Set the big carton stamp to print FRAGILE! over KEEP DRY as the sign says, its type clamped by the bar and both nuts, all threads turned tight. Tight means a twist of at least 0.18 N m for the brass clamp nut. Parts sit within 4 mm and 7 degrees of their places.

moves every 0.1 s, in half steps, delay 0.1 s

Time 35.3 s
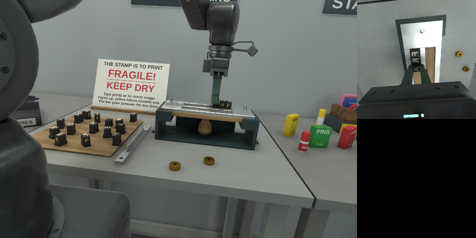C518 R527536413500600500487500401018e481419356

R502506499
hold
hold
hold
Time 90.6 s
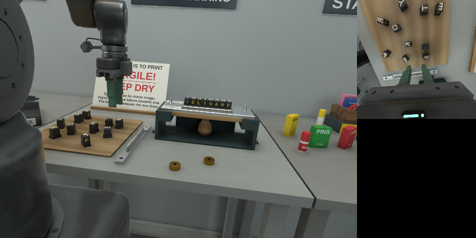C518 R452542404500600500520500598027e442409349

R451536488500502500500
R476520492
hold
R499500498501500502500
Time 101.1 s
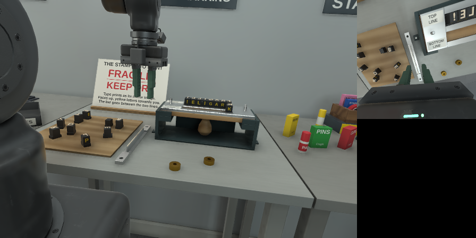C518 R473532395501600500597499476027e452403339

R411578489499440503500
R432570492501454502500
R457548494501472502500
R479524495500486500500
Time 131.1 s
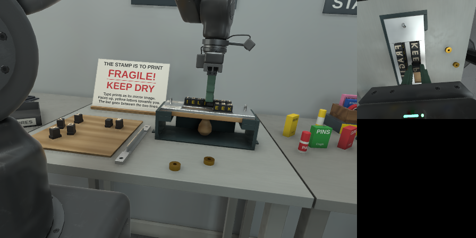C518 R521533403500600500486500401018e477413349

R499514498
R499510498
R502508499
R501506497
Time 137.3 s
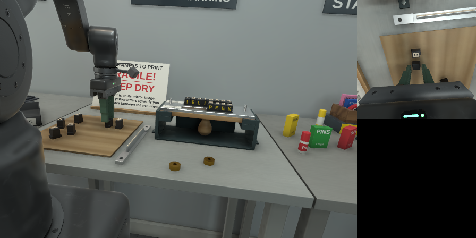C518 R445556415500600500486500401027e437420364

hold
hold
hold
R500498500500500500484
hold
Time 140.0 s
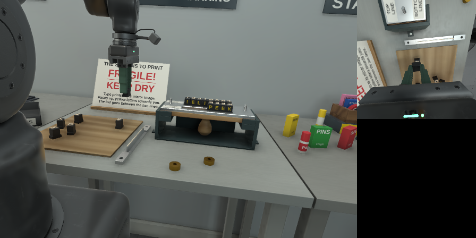C518 R462530412499600500486500401018e448407347

R613488479
R612498481
R612500481
R610498480
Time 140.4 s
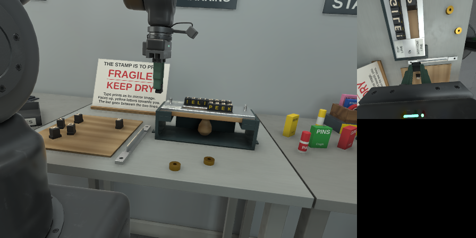C518 R487527409499600500486500401018e459407345

R607498479
R594502484
R576508486
R548510491
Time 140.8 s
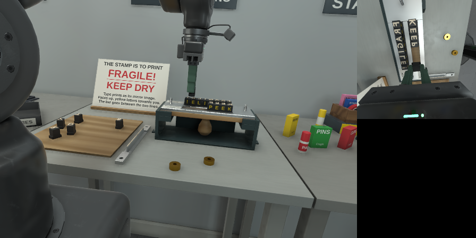C518 R508527405499600500486500401018e470409346

R523510494
R507506495
hold
R497498499
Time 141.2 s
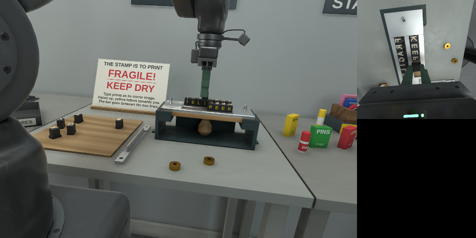C518 R517529404500600500486500401018e474411347

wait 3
R497498499
R496498499
hold
hold
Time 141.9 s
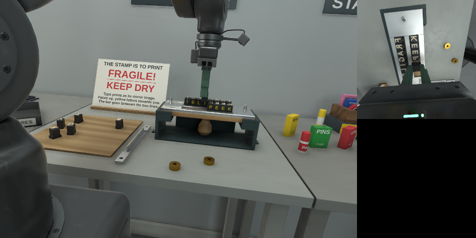C518 R517529404500600500486500401018e474411347

hold
R499504496502498499500
R499510496
R497516499
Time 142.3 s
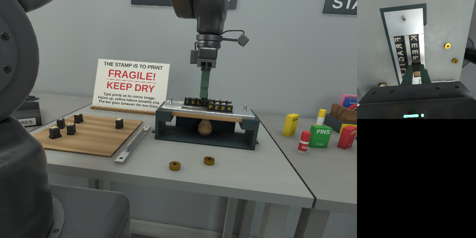C518 R517530404500600500487500401018e474411347

R497522499
R499522498
R499520498
R499514498
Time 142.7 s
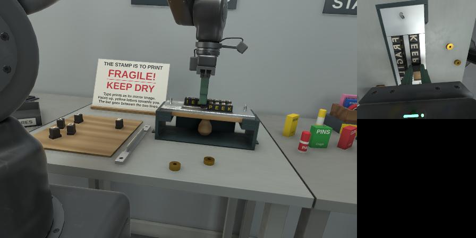C518 R517534404500600500487500401018e475412350

R499510498
R501508497
R501506497
hold
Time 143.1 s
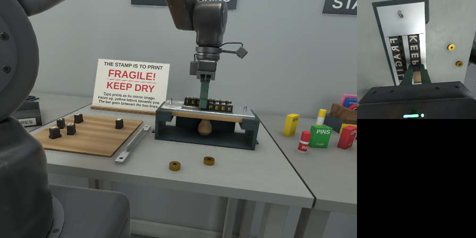C518 R517537404500600500487500401018e476414351

R499500498
hold
hold
R499500498500500500510
R499500498500500500509
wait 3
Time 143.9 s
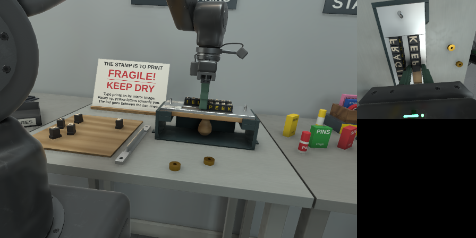C518 R517537404500600500487500401028e476414351

R497498499
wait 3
R499492498
R497482499
R495466498
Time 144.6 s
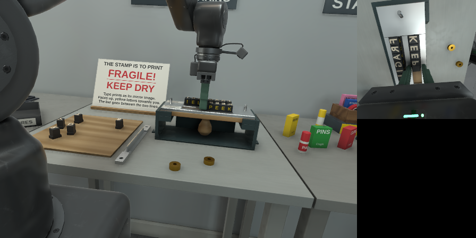C518 R517537404500600500487500401027e476414351

R490456497
R475464496500498500500
R454482495500496500500
R430492493500494500500
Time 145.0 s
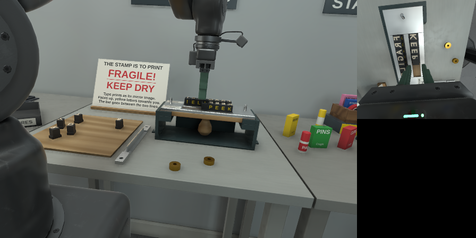C518 R515530403500600500487500401027e473410347

R410496492500492500500
R401498491500492500500
R397498490500492500500
R395498491500492500500
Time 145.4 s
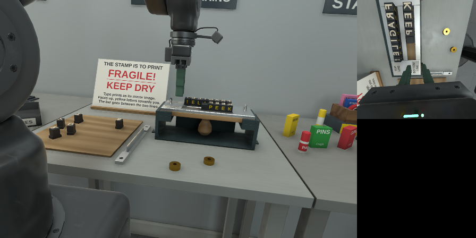C518 R497529402500600500493500400027e464406344

R395498491500492500500
R397500490500490500500
R397498490501490502500
R397498490501492502500
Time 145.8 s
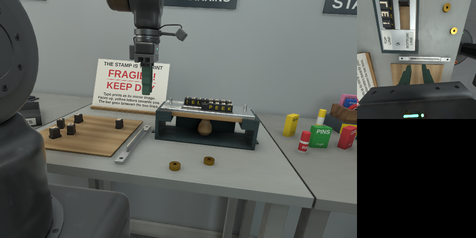C518 R474529400501600500499500400027e453403340

R397502490501492502500
R395514491500492500500
R397530490500490500500
R399554489499490503500
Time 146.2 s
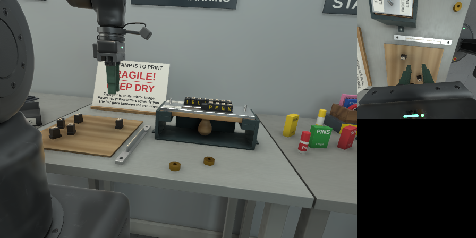C518 R452530399501600501505500400027e443402338

R402570492501492502500
R417576493501494502500
R436568493501494502500
R463546496
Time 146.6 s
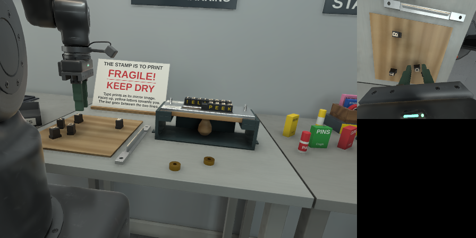C518 R431544397501600500512500401027e431408346

R482522498
R493506498
hold
R501500497
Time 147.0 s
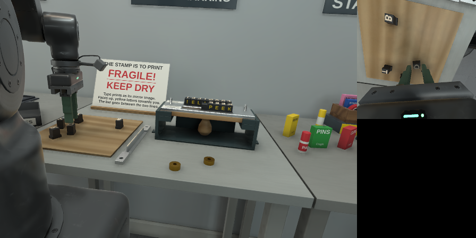C518 R425551396500600500513500401027e426412350

hold
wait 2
R504498499
hold
hold
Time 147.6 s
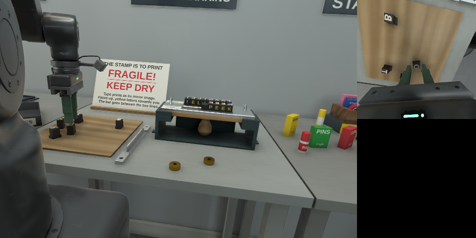C518 R426551396500600500513500401027e426412350

hold
R502506499
R504516499
R503522497
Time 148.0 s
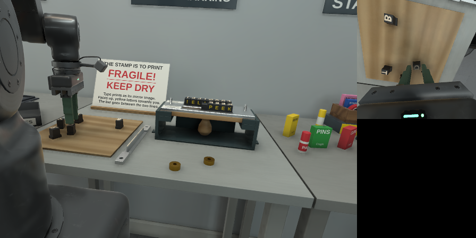C518 R426552397500600500513500401027e426412350

R501524497
R499522498
R499516498
R502508499500500500500
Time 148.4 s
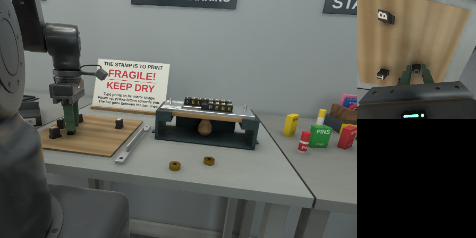C518 R426557396500600500513500401027e425415354

hold
R501498497
R499498498500500500484
hold
hold
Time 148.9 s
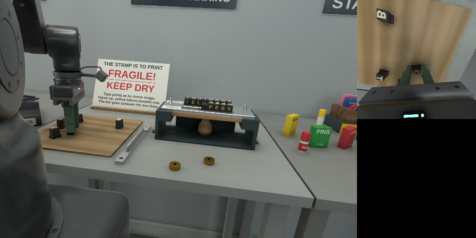C518 R426558396500600500513500401027e424416355

R501498497
hold
hold
hold
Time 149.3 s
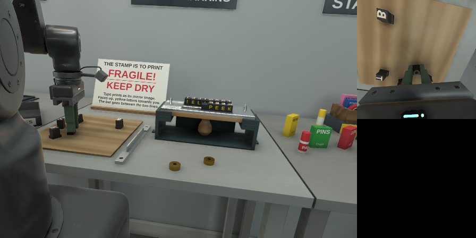C518 R426558396500600500513500401018e424416355

hold
R506492500500496500504
R516480498500486500500
R537462502500466500500
R558446503500446500500
R578438504500428500500
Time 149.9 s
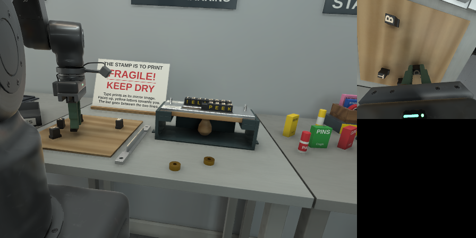C518 R430553397500600500526500403018e428413353

R589436505500418500500
R592436508500412500500
R592436508500412500500
R591438506499412498500
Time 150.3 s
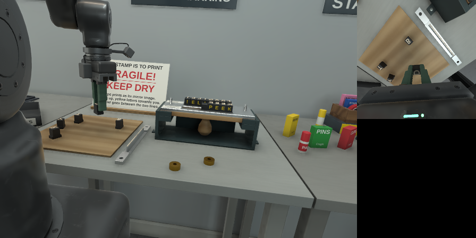C518 R448540398499600500575501433018e440406345

R591440506499412498500
R591456506500410500500
R592472508500410500500
R592488508501412497500
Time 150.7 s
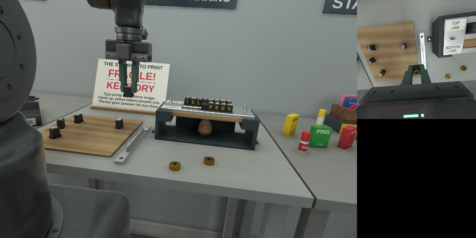C518 R467528400499600500600501493018e450403339

R589496506501412497500
R589500506500412500500
R589500506500412500500
R592498508500410500500
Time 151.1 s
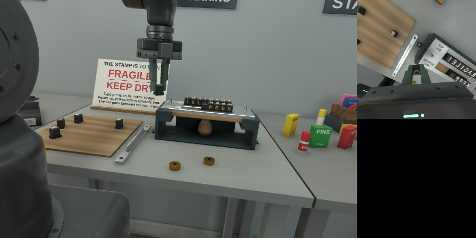C518 R487527402499600500583501555018e459404341

R589498506501412497500
R580502505501422497500
R565506504500434500500
R541510502500456500500
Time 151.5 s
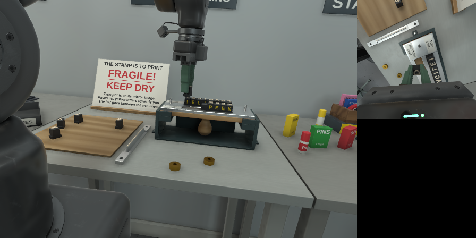C518 R506527404500600500535500594018e468408345

R521512499502478499500
R506506498502490499500
hold
hold
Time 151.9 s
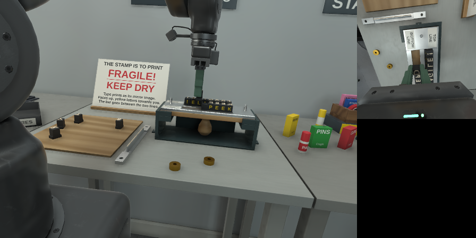C518 R513529404500600500513500599018e472410347

hold
hold
R499498498
hold
R497498499
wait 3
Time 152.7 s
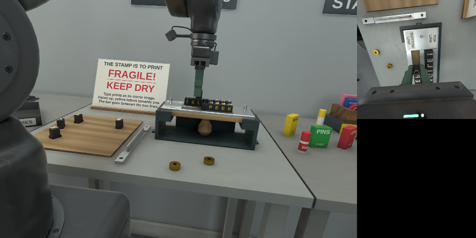C518 R512529404500600500513500599018e472410347

R497504499
R497510497499502498500
R499518496
R499520498500500500500
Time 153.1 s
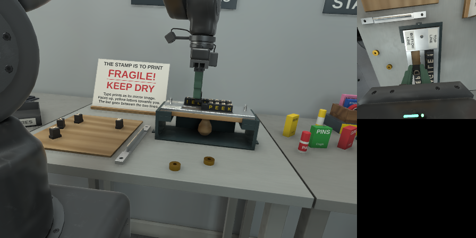C518 R512531404500600500514500599018e472410348

R499520498
R499518498
R499516498
R501512497
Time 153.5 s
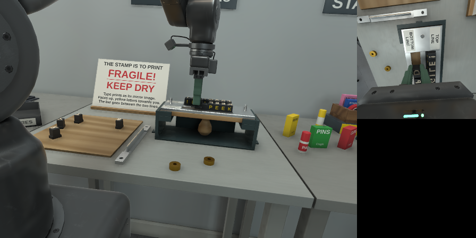C518 R512535404500600500514500599018e473412350

R501508497
R501506497
R499502498
hold
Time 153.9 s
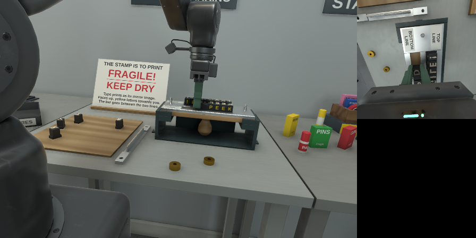C518 R513537404500600500514500599018e474413351

hold
R499500498500500500510
R499500498500500500509
hold
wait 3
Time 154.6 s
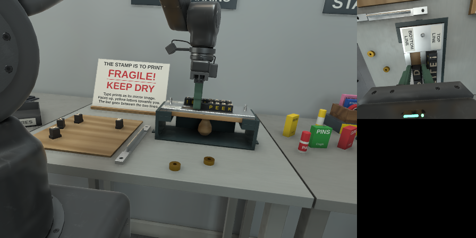C518 R513538404500600500514500599027e474413351

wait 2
R497490499
R497480499
R495464498
R490456497
R472466493500504500500
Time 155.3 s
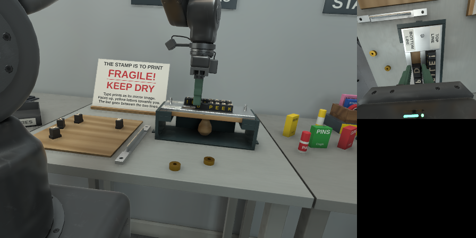C518 R512534404500600500514500599027e473412349

R450482490500508500500
R425494486500510500500
R407498482500512500500
R395498480500514500500
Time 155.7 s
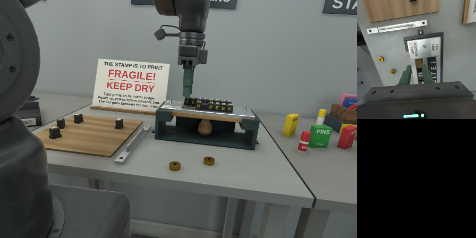C518 R505529403500600500518500598027e466407345

R393498481500514500500
R393498481500514500500
R395500478500514500500
R395498478501514502500
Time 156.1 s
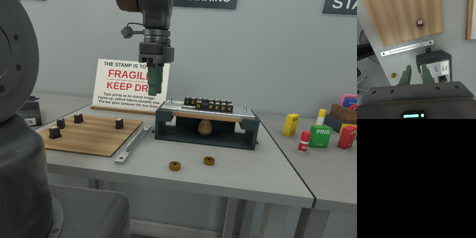C518 R480529399501600500529500596027e455403339

R395498480501514502500
R393500481498514501500
R393502481498514501500
R395510480501514502500
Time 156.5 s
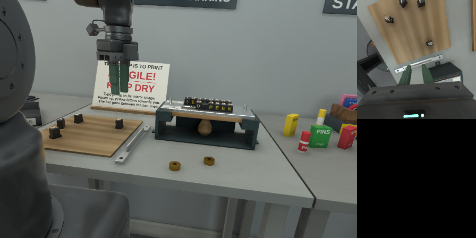C518 R460529395501600500538500593027e445401335

R395526480501514502500
R395550480501514502500
R400570482501512502500
R414578484500510500500
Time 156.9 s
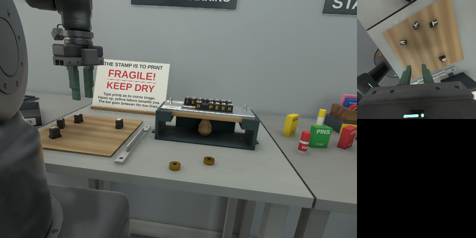C518 R434535390500600500548500588027e435402335

R432572488500508500500
R457550492501506502500
R482526496
R495508498
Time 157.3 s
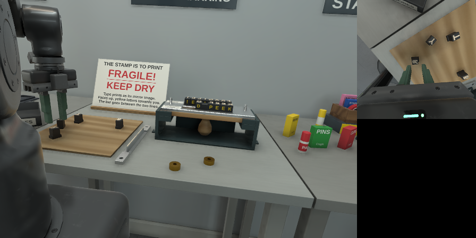C518 R419549388501600500554500584027e423409344

hold
hold
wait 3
R504500499
hold
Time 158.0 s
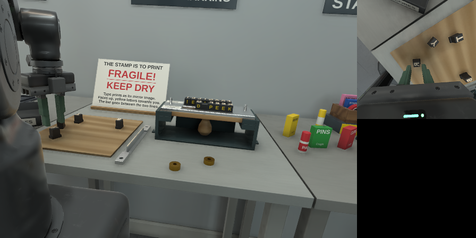C518 R418550388500600500554500584027e422410345

hold
hold
R502508499
R502516499500502500500
R502522499
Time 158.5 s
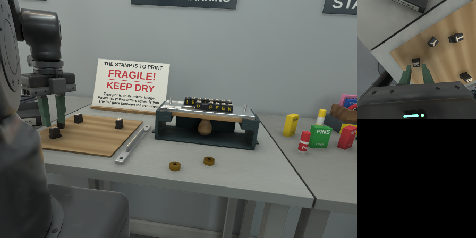C518 R419551388500600500554500584027e422410345

R501524497
R501522497
R499516498
hold
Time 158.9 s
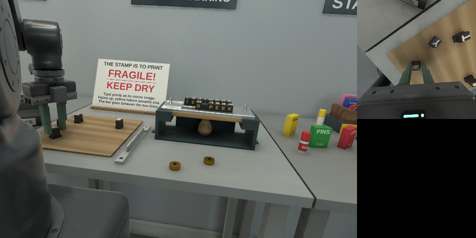C518 R419556388500600500555500584027e420413349

R502502499
R502500499500500500484
hold
hold
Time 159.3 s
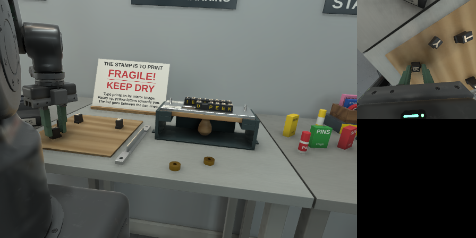C518 R419558388500600500555500584027e419414350

hold
hold
hold
hold
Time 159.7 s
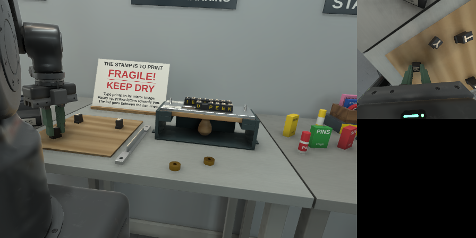C518 R418558388500600500555500584018e419414350

hold
R506492500500504500504
R515480501500512500500
R537462504500530500500
R558446509500550500500
R579438512500566500500
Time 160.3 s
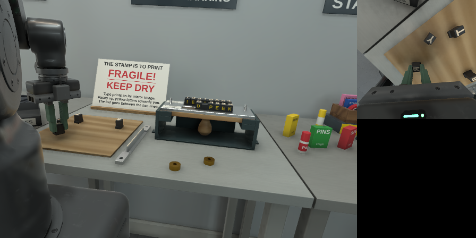C518 R422554389500600500564500577018e423412348

R590436515500578500500
R597436516500582500500
R598436518500582500500
R598436518499582498500
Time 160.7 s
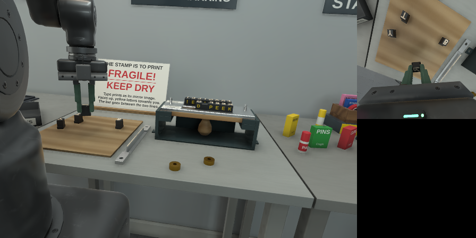C518 R441540392499600500595501532018e437404341

R595440517499584498500
R595456517499584498500
R595474517499584498500
R596488519501582497500
